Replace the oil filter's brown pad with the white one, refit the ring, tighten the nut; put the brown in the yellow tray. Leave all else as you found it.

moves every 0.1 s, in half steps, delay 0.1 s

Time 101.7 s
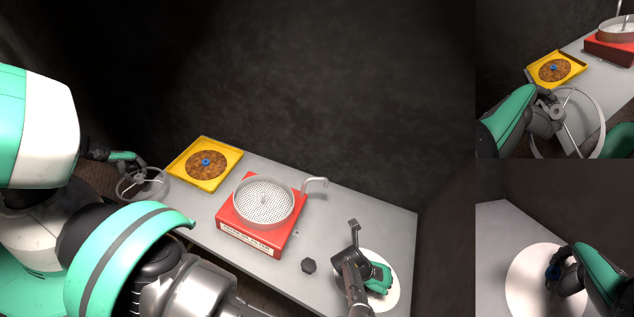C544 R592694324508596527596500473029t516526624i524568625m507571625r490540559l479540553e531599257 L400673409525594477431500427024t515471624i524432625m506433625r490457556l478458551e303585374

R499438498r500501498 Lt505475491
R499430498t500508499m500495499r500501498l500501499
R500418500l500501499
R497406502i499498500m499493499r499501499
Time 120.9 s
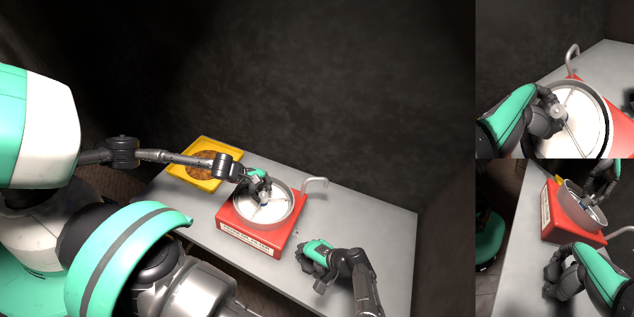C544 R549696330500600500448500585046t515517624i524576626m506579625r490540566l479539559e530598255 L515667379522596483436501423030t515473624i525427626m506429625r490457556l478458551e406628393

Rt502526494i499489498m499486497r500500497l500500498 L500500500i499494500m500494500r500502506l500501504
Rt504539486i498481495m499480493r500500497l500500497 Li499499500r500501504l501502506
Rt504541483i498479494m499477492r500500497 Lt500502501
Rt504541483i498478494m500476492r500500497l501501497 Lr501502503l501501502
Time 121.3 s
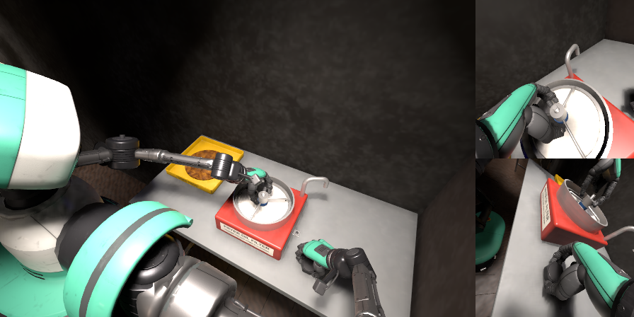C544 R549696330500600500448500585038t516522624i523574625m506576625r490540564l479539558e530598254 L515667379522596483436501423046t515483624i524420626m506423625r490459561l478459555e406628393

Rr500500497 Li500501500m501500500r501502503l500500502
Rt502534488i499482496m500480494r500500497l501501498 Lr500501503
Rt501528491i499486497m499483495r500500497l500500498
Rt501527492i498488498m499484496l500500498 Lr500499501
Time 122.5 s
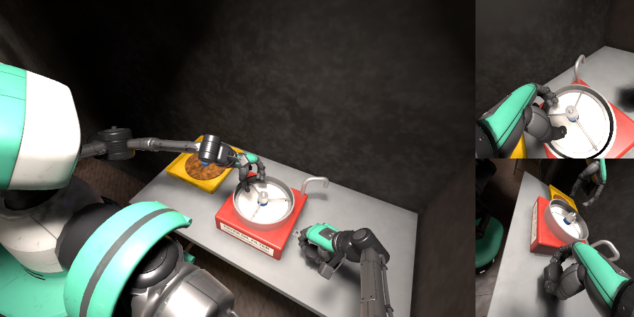C544 R547670334500600500448500585038t515522624i523573625m506575625r490542556l478542551e525595246 L503652384524595482435502424051t515486625i523420626m507420625r490460566l479461560e391625402

R451430576 L389494554493504497500e376506533
R444450588i498482495r499501500 L390494552493504497500e371500525
R439470594t503537486i498483496m500480493 L390494552492504496500e368492514
R436486596t503535487i498484496 L389496551492504496500e365484502
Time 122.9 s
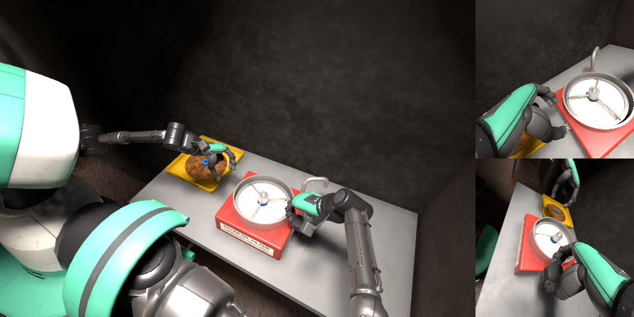C544 R535656351500600500448500585037t515522624i523573625m506575625r490543556l478542551e530595254 L479650395527594477433501426051t515486625i523420626m507420625r490460566l479461560e363625407

R436496596 L389494551493504497500
R441500590t503533489m499481494 L394494550493504497500
R447502578i499485497m499482494 L403496546493504497500
R459504560t503532489 L425496536495502496500
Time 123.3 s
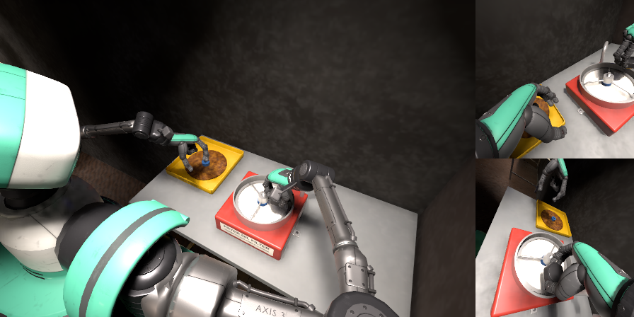C544 R523655368499600499448500585037t515522624i523573625m506575625r490543556l478542551e534596267 L458649404530592473432501427051t515486625i523420626m507420625r490460566l479461560e342621404

R472506544m500482494e510494542 L448496524
R486504525e505494528 L474498511
Rt502531490i498486497
R500500500
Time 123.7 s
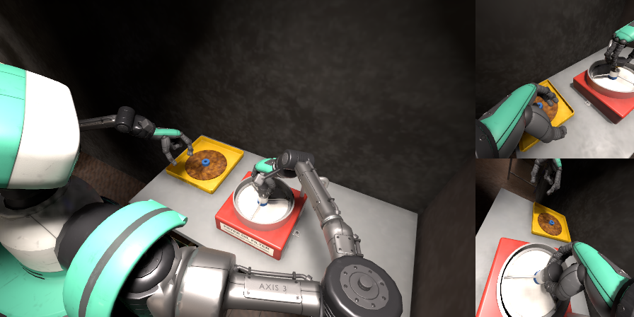C544 R516656379500600500448500585037t515522624i524573625m506575625r490543556l478542551e537596277 L446648410531591472431501427051t515486625i523420626m507420625r490460566l479461560e329616399

hold
Rt502530491m500483495
hold
hold
R499510498i498487497
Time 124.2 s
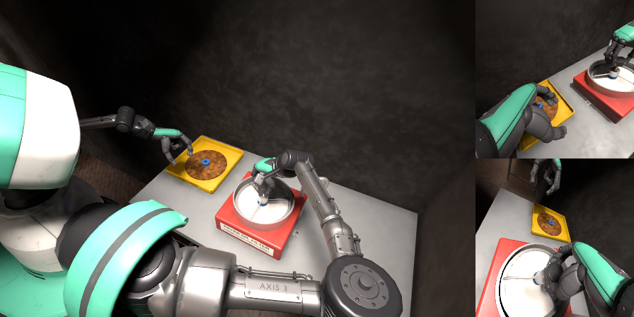C544 R516656379499600500448500585038t515521624i524573625m506575625r490543556l478542551e537596277 L446648410531591471431501427051t515486625i523420626m507420625r490460566l479461560e329616399

R499520498
R499524498500500497500
R497520500t503531490
R497510500500500500500
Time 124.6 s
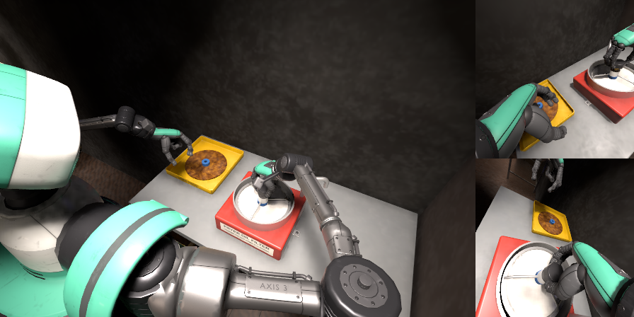C544 R516660378500600500448500585038t515521624i523573625m506575625r490543556l478542551e537597277 L446648410531591471431501427051t515486625i523420626m507420625r490460566l479461560e329616399

hold
R500506500t503532489i499486496m500482494
hold
R500506500500502500500
R500504500500514500500t503534488m499482494
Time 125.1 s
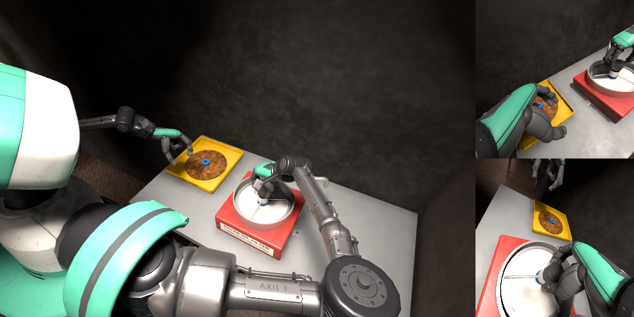C544 R516661379500600500448500586038t515521624i524572625m507575625r490543556l478542551e537597277 L446648409531591471431501427051t515486625i523420626m507420625r490460566l479461560e329616399

R500502500498532501500t504535488i498485497
R498502501498554501500m499481494
R498502501500572500500t505535487i498485496
R498504501500580500500
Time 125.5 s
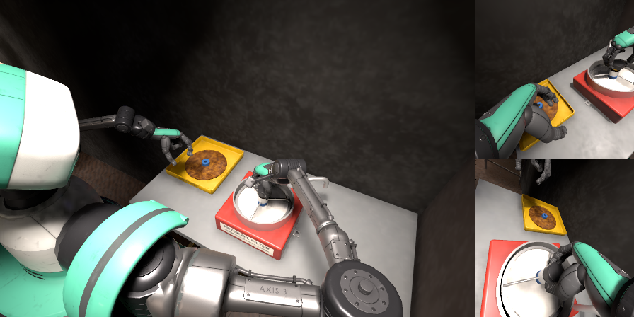C544 R515661379500600500476500597037t515521624i524572625m506575625r490543556l478542551e536597274 L446648410531591471431501427051t515486625i523420626m507420625r490460566l479461560e329616399

R500502503500584500500t504534488i498485496
R501502504500588500500
R501502504502596499500
R501502504502606499500
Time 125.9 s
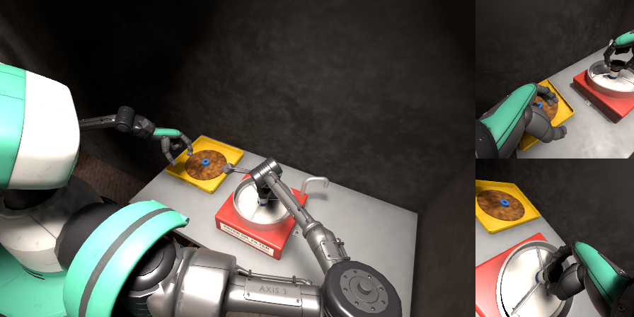C544 R515661379500600500538500593037t515522624i524572625m507575625r490543556l478542551e537598280 L446648410531591471431501427051t515486625i523420626m507420625r490460566l479461560e329616399

R503502505500614500500e504514600
R503502505500616500500t504533489i498486497m499482494
R504502502500616500500e485514615
R504502502500616500500
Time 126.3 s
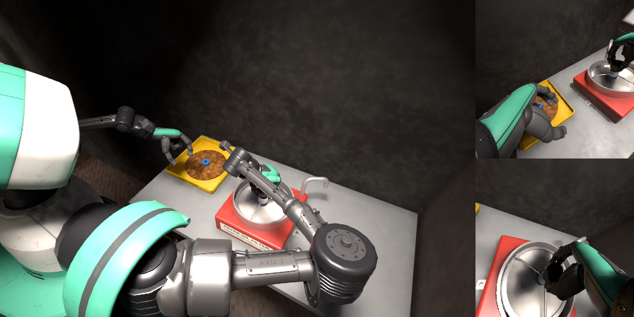C544 R515661380499600500590500544037t515521624i524572625m506575625r490543556l478542551e536601296 L446648410531591472431501427051t515486625i523420626m507420625r490460566l479461560e329615399

R503504500497616500500e473496602
R504504499497614500500e473464590
R502504499497590500500e477458565
R502502499499546498500
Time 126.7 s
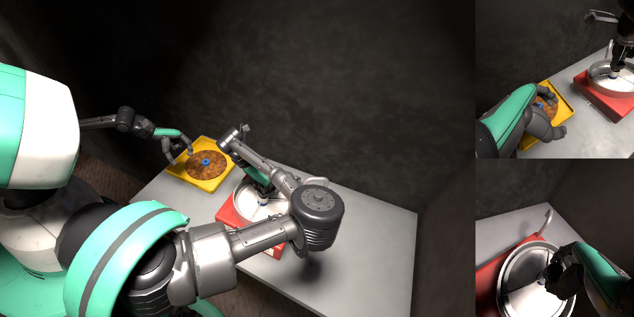C544 R517661380500600501592500461037t515522624i524573625m506575625r490543556l478542551e531599316 L446648410531591471431501427051t515486625i523420626m507420625r490460566l479461560e329615399

hold
hold
R499502498t503525493i499489497m500486496e500492500
R498502497t501509498i499496499m500495499e500488500
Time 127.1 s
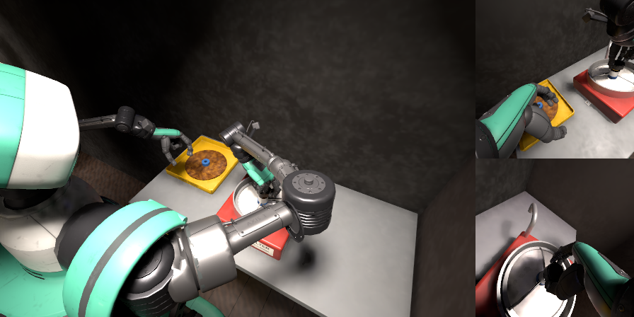C544 R517661380501600500582499443037t515522624i524573625m506575625r490543556l478542551e529596320 L446648410531591471431501427051t515486625i523420626m507420625r490460566l479461560e329615399

R498502497498498501500t500499500i500501500m500501500e500492500
R499502498498496501500t499499500i500501500m500501500
R499500498500480500500t499499500i500502500m500502500
R499500498500460500500t499498500i500502500m500502500
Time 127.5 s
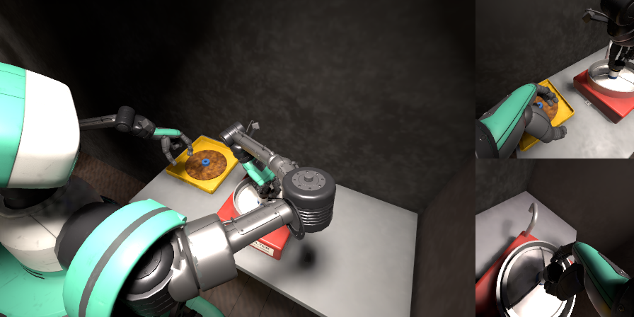C544 R517661380500600500583499445041t516519624i524575625m506577625r490543556l478542551e529595320 L446648410531591471431501427051t515486625i523420626m507420625r490460566l479461560e329615399

R499500498500430500500t499494500i500505500m500505500r500499501l500499501
R497500500500404500500t499491500i500507500m500507500r500500503l501497503e522478438
R496498498500392500500t500494500i500504500m500504500r500499504l500499504
R498498497500390500500t500498500m500501500r501497505l500499503
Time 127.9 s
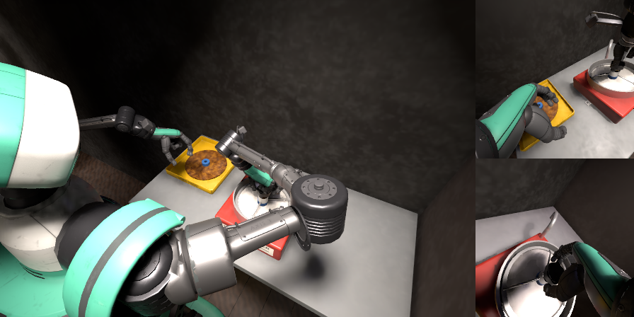C544 R516661380500600500600500491052t515514624i524580625m506582625r490543557l478540552e533592312 L446648410531591471431501427051t515486625i523420626m507420625r490460566l479461560e329615399

R498498497500390500500m500498500r500498506l500500506e518494393
R499498498500390500500r500500504
R499500498500390500500r500501503
R499500496500394500500r500500502
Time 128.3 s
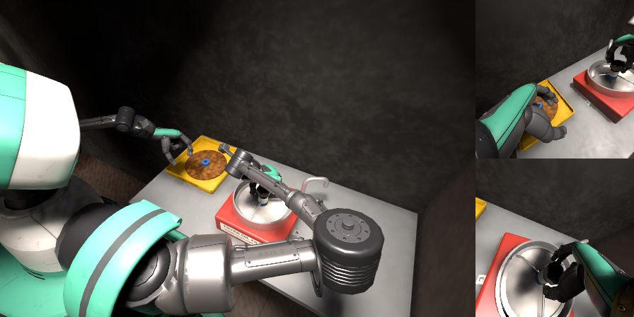C544 R515661380500600499566501575055t515512624i524581625m506582625r490541564l478539558e537591285 L446648410531591471431501427051t515486625i523420626m507420625r490460566l479461560e329616399

R499500496501406502500e493504434
R502498499501418502500r500499501
R502498499501422502500
R503500498500424503500
